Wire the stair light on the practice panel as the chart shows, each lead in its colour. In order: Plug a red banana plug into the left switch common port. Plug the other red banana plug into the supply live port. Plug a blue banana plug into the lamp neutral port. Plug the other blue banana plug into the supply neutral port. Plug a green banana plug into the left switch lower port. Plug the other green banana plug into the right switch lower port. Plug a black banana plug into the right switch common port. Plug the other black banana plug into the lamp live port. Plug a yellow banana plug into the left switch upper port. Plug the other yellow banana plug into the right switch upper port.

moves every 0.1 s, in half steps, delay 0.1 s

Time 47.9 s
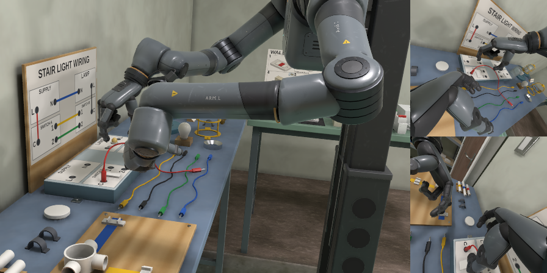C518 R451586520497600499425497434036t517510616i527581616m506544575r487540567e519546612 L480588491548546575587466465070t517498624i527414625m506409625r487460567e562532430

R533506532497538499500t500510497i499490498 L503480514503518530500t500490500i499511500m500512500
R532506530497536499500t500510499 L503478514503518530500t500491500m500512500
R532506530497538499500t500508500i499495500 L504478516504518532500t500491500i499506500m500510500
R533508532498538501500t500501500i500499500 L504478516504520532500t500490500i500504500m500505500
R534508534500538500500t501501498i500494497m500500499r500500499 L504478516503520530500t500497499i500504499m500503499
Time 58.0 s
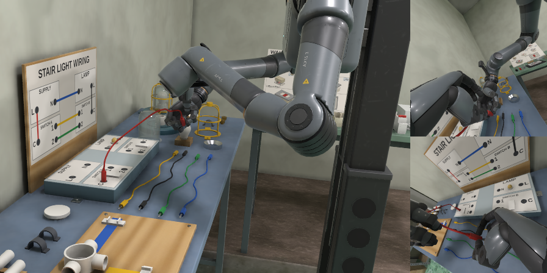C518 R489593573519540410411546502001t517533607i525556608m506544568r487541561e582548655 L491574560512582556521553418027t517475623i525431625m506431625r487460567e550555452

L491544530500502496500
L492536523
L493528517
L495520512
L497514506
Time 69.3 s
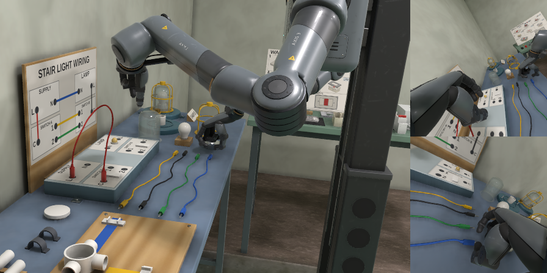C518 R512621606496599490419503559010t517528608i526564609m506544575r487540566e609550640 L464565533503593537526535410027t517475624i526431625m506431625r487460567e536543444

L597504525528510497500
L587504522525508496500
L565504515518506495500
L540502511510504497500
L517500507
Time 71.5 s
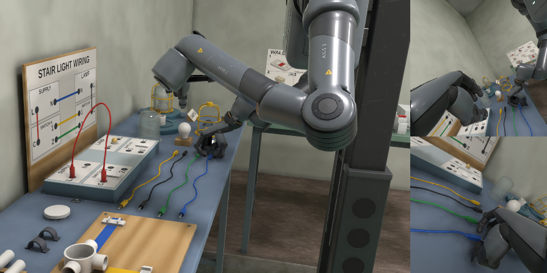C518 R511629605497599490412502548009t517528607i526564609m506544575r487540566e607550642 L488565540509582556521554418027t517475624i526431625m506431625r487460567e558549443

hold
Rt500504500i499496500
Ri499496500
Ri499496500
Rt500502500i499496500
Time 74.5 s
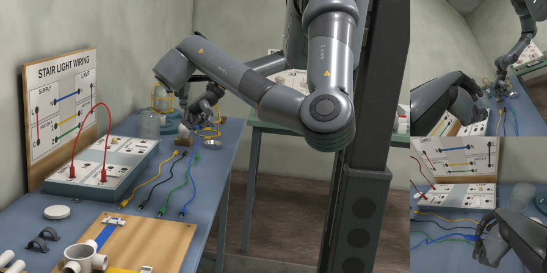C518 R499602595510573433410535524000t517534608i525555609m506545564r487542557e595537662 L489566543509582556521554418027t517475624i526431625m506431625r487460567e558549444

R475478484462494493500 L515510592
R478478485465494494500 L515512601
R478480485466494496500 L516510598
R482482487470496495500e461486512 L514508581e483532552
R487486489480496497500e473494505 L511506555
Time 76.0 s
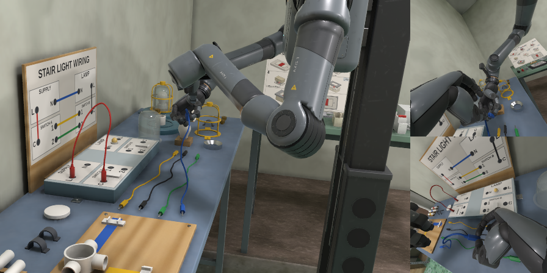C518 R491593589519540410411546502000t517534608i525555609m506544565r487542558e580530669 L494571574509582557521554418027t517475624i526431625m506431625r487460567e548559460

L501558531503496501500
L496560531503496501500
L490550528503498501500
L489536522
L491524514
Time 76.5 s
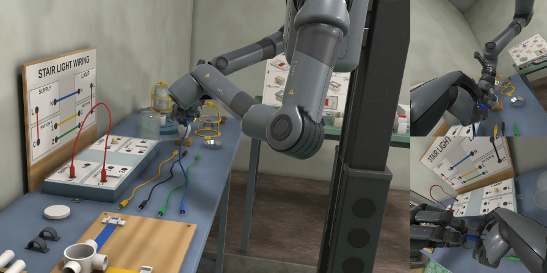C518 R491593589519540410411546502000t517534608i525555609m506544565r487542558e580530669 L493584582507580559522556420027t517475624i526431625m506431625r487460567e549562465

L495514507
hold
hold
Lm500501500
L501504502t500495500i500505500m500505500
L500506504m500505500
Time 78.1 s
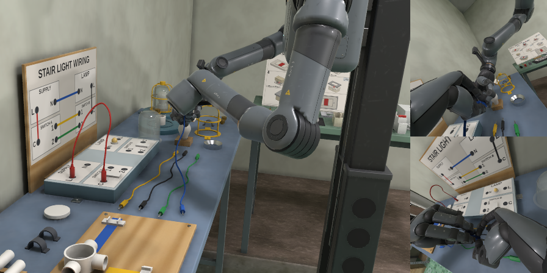C518 R491593589519540410411546502000t517534608i525555609m506544565r487542558e580530669 L492588584507580559522556420004t517465624i524443625m506446626r487460567e547563468

Lt501487497i499508498m500506497r500500498
Rt501503499r500500501 Lt501483495i499509497m500507495r500500497
Rt500501500i500499499r500500501 Lr500500497
Rt500499500i500501500r500500499 Lr500500497
Rt500498500i500502500r500500499 Lt502485495r500500497
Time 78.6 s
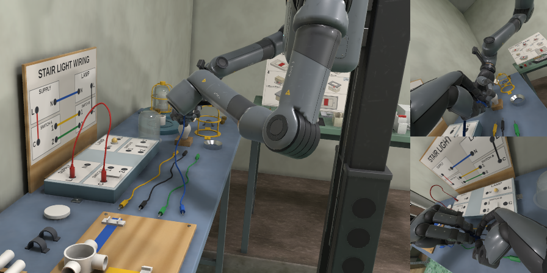C518 R491593589519540410411546502000t517534608i525555610m506544565r487542558e580530669 L492588584507580559522556420001t516464624i524445625m506447625r487460564e547563468

Rt500498500i500502500 Lr500500497
Rt500497500i500503500r500500501
Rt500493500i501509500m500500505r500499504 Lr500500497
Rt501495500m500500506r500498506
Rm500500506r500499506
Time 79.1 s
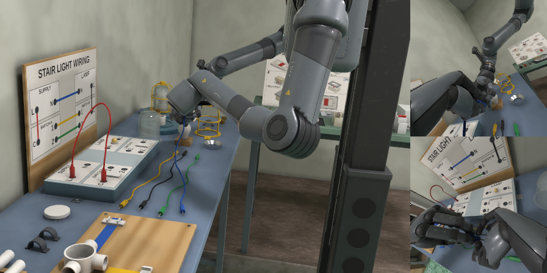C518 R491593589519540410411546502006t517530608i525561610m506544567r487541559e580530669 L492588584507581559522556420001t517463624i524445625m506447625r487460560e547563468

Rm500500505r500500505 Lr500499499
R500500500r500500503
R499500503
R500502504m500500501 Lr500499499
R500506513
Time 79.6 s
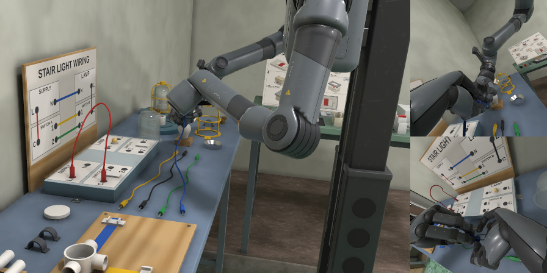C518 R491593589519540410411546502012t518527608i526566610m506544574r487540566e580530669 L492588584507580559522556420001t517463624i524445625m506447625r487459558e547563468

R501510522 L498500501
R505508538 L489500501498500501500
R510502553 L475500500494498501500
R522494570 L447500499485496501500
R528484582 L422502499476494502500e445498532
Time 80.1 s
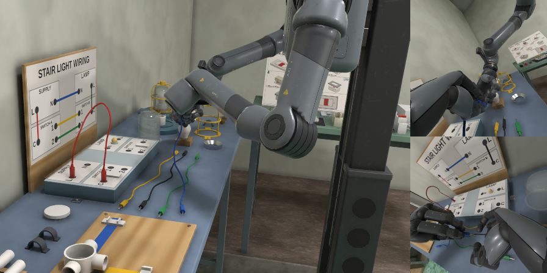C518 R492595597519540410411546502012t517527608i526566610m506544575r487540566e582528670 L489588584506582557522555419001t517463624i524445625m506447625r487458557e545563469

R528480587 L404502499471492502500
R528482582 L398504500470492503500t502483494i499509497m500508496r500499500
R521486561 L395504499470492503500t502482494m500509496
R514492538 L394504498470490503500t502480493i499511496m500510495
R507496517 L394502498470490503500
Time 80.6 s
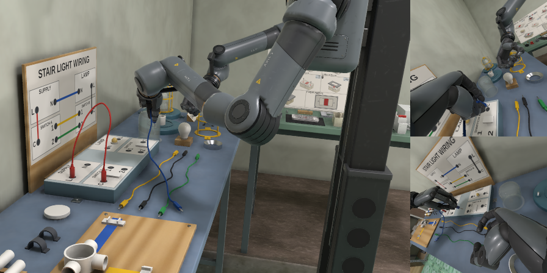C518 R500591618518540410411546502012t518527608i526566610m506544575r487540566e592519672 L464590583502594535527533410001t517463624i524444625m506447625r486457557e526559478

L397504498470492503500
R500500500 L405508501472492503500
L414514501475492504500
L438530499481496503500
L466544500489498501500
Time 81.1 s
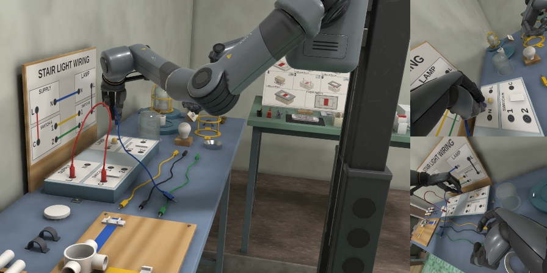C518 R500590621519540410411546502012t518527608i526566610m506544575r487540566e592518672 L437593582499600509534508406000t517463624i524444625m506447625r486457557e507547493

L488550499
L497546499t502483494i499510496m500509495
L502532499499500503500t502486495i499508497m500508496
L502516499
hold
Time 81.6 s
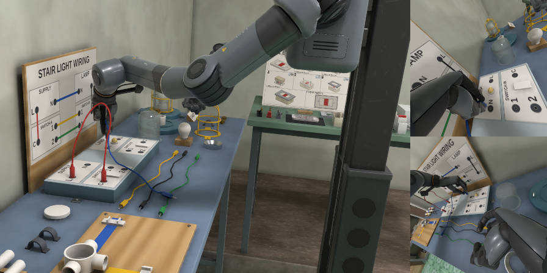C518 R501590621519540410411546502012t518527608i526566610m506544575r487540566e592518672 L432604582498600503535504406001t517463624i524444625m506447625r486457557e505545499

L500502500
hold
hold
L500506504492500502500
L501512506484500504500
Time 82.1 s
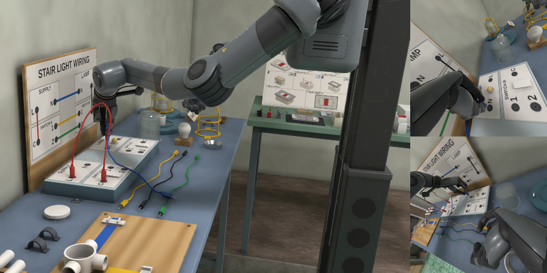C518 R501590621519540410411546502012t518527608i526566610m506544575r487540566e592518672 L432605581498600503535503406001t517463624i524444625m506447625r486457557e505545499

L499514507487500505500
L500516504493500504500
L501516502
L502514499
hold
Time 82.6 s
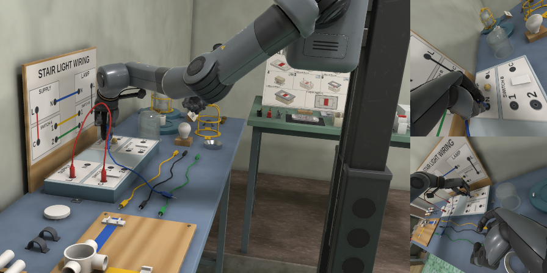C518 R501590621519540410411546502012t518527608i526566610m506544575r487540566e592518672 L432609583495600495534497406001t517463624i524444625m506447625r486457557e505544503

Lt502484495i499509497m500509496
Lt502482493i499510496m500510495
Lt502480493i499511496
L499504498t503477491i499513495m500512494
Lt504470486i499516493m500515491
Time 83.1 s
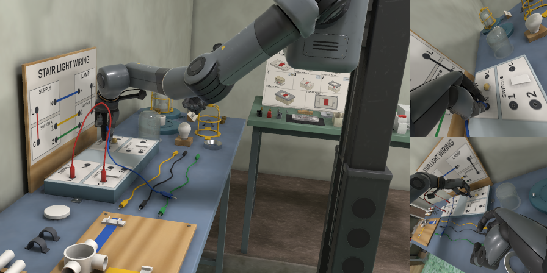C518 R501590621519540410411546502012t518527608i526566610m506544575r487540566e592518672 L432609583495600495534497406000t517463624i524444625m506447625r486457557e505545503

L499506498t504469486i499517493m500516491
L499508498t504469485
L499510498
L501514497499500498500
L502518495
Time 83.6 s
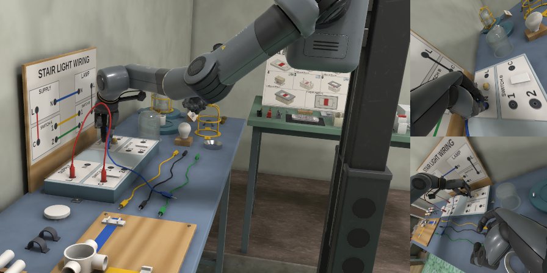C518 R501590621519540410411546502012t518527608i526566610m506544575r487540566e592518672 L432611583495600495534497406000t517461623i524444625m506447625r486457557e505545504

L503522494
L505526493496500497500
L505526493
L507530492
hold
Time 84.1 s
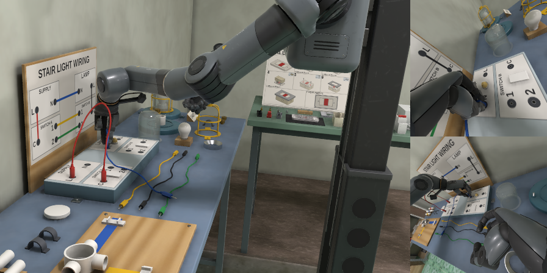C518 R501590621519540410411546502012t518527608i526566610m506544575r487540566e592518672 L432612582495600494534497406000t517461623i524444625m506447625r486457557e505544505

L505530493497500495500
hold
hold
L503518494498500496500t504470486
L501510497499500498500t503480491i499510495m500509494r500501502
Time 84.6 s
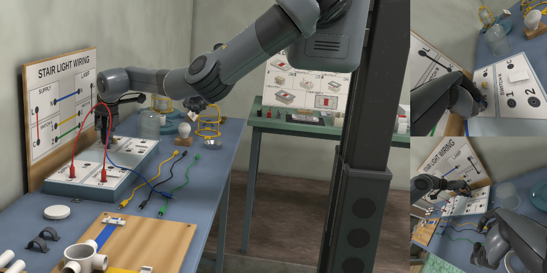C518 R501590620519540410411546502012t518527608i526566610m506544575r487540566e592518672 L432612582495600494534497406000t517461623i524444625m506447625r486457557e505544505

L500504500t501499498i500497498m500495498r500501505
L500498500t500512500i501489499m500486499r500503507
L499494503500500500500t500514501i501488500m500485500r500502507
L499486503t500514501i501489501m500486501r500501505
L501470502t500506500i500496500m500495500
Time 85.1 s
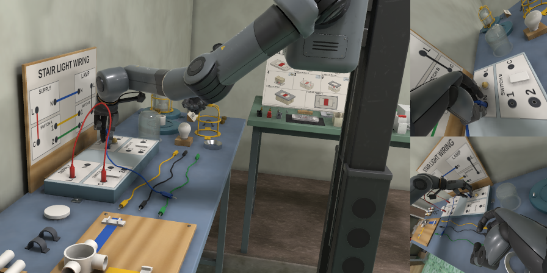C518 R500590621519540410411546502012t518527608i526566610m506544575r487540566e592518672 L432611582495600494534496406023t517472623i525433624m506433624r487460565e505545504

L502450499t500501500m500500501
L504430500i500501500m500502500e488490473
L508414502e484484470
L514404504
L516398505
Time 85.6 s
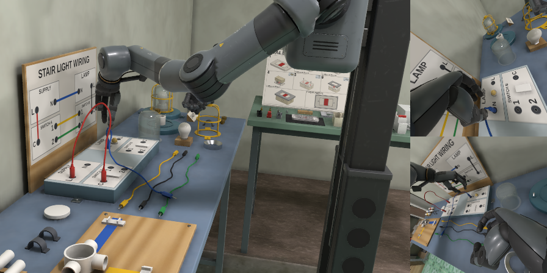C518 R501590621519540410411546502012t518527608i526566610m506544575r487540566e592518672 L433594583495600495534497406028t517475623i526431624m506431624r487460566e503543499

L519394506
L519396506
L514418504
L509442504
L505470502
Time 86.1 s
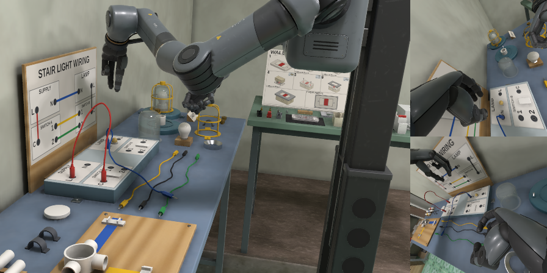C518 R501590621519540410411546502012t518527608i526566610m506544575r487540566e592518672 L437568584495600495534497406027t517475624i526431625m506431624r487460566e499538495

hold
L500500500
hold
hold
hold
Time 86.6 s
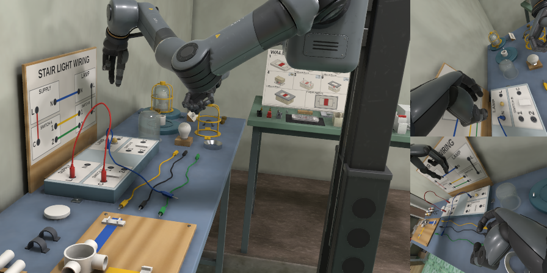C518 R501590621519540410411546502012t518527608i526566610m506544575r487540566e592518672 L438566585495600495534496406027t517475624i526431625m506431624r487460566e498537495

hold
hold
hold
hold
hold
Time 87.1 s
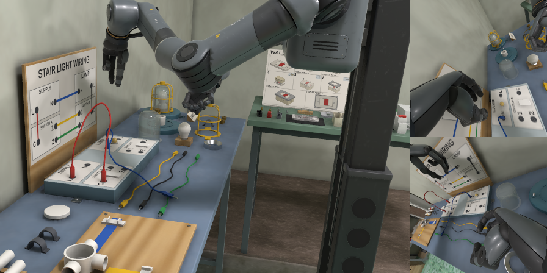C518 R501590621519540410411546502012t518527608i526566610m506544575r487540566e592518672 L438566585495600495534496406027t517475624i526431625m506431624r487460566e498537495

hold
hold
hold
hold
hold
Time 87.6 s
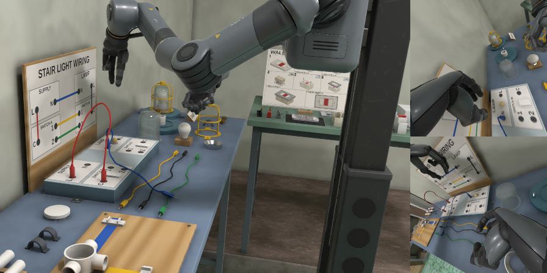C518 R501590621519540410411546502012t518527608i526566610m506544575r487540566e592518672 L438566585495600495534496406027t517475624i526431625m506431624r487460566e498537495

hold
hold
hold
hold
hold
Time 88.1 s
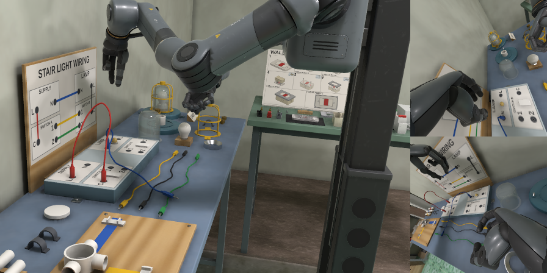C518 R501590621519540410411546502012t518527608i526566610m506544575r487540566e592518672 L438566585495600495534496406027t517475624i526431625m506431624r487460566e498537495

hold
hold
hold
hold
hold
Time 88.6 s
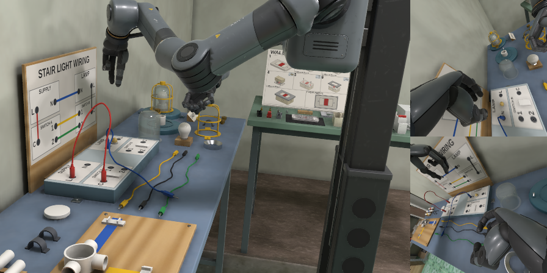C518 R501590621519540410411546502012t518527608i526566610m506544575r487540566e592518672 L438566585495600495534496406027t517475624i526431625m506431624r487460566e498537495

hold
hold
hold
hold
hold
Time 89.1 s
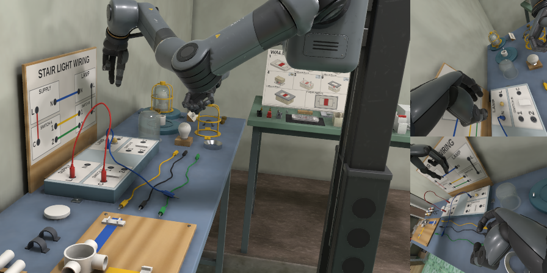C518 R501590621519540410411546502012t518527608i526566610m506544575r487540566e592518672 L438566585495600495534496406027t517475624i526431625m506431624r487460566e498537495

hold
hold
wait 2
Li500499500
Lt500507501i501492502m500506497
Lt499519502i502479503m500520481
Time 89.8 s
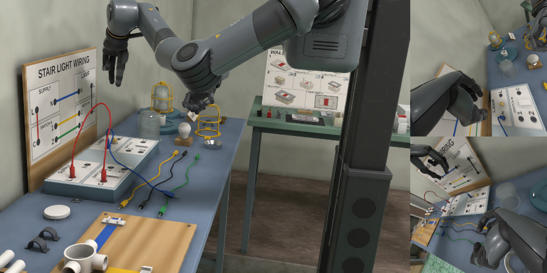C518 R501590621519540410411546502012t518527608i526566610m506544575r487540566e592518672 L438566585495600495534496406027t517475624i526431625m506431624r487460566e498537495

Lt500530500i503473501m500524464
Lt500530497i502474497m500514463
Lm500504473
Lm500500487
Lm500501494
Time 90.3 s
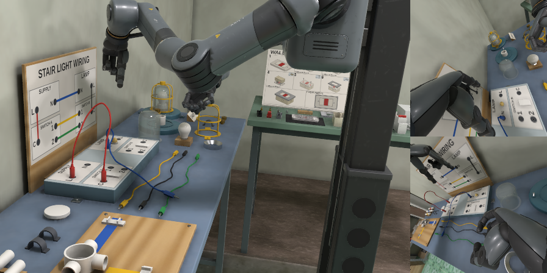C518 R501590621519540410411546502012t518527608i526566610m506544575r487540566e592518672 L438566585495600495534496406067t517510623i529398625m506456581r487460566e498537495

hold
hold
Rt499496506i500507508m500500508
Rt499483514i502521515m500509528
Rt499469514i503533512m500535544
Rt500467507i503529504m500557538
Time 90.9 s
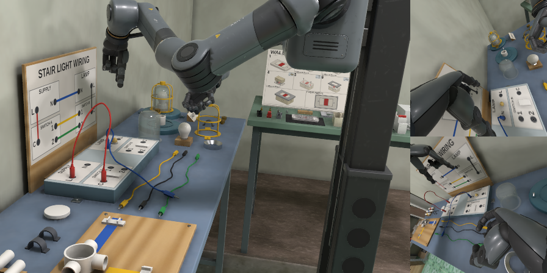C518 R501590621519540410411546502023t517520615i526576620m506544587r487540566e592518672 L438566585495600495534496406069t517513622i529397624m506457575r487460566e498537495

Rt501478500i501515500m500551519
Ri501506499m500527502
Rm500511499
hold
R499498498501498502500t500504501i500495501m500494500 L501500497500498500500t500496501i500504500
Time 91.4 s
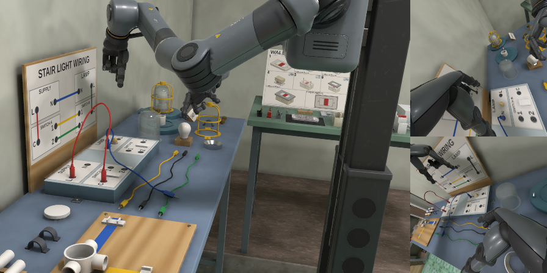C518 R501590621519540410411546502096t517487622i529605624m506604624r487540566e592518672 L438566585495600495534496406069t517513622i529397624m506457575r487460566e498537495

R500496496501498506500t500509502i499490501m500488500 L503500494500494500500t500491502i499509501
R500494491503494510500t500512501i499488500m500488500 L510502485500486500500t500489501i499510500
R499488485504490516500t500514500i499489499m500488500 L519502476503476501500t500488499i499506499
R497482477505488522500t500511500i499489500m500488500 L522502470503470501500t500489494i500503498
R497482474506486524500t500511500i499487500m500488500 L527504465503466501500t500488487i500505492
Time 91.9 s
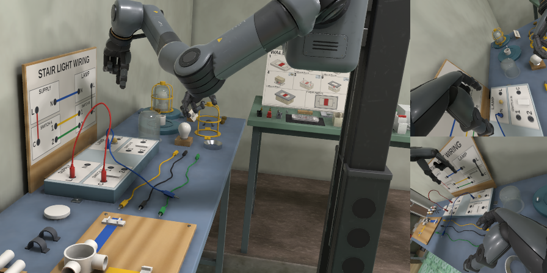C518 R500589619520543412408539498074t517501624i528591624m506592624r487540566e593519671 L440566582496600495544497410050t517500623i527410626m506457575r487460566e501540492

R496482475507484526500t500513500i499487500m500488500 L529504464504464500500t500488486i499509487
R497482477507484526500t500512500i499488500m500488500 L527504465504464500500t500489490i499510485
R497480477507484526500t500510500i499490500m500489500e504504498 L526504463502462499500t500489496i499510491
R496480475505484527500t500509500i500496500m500495500e501506497 L527506465502464499500t500490499i499510496
R496482475505484527500t500499500m500499500 L529506464502464499500t500496500i499510499
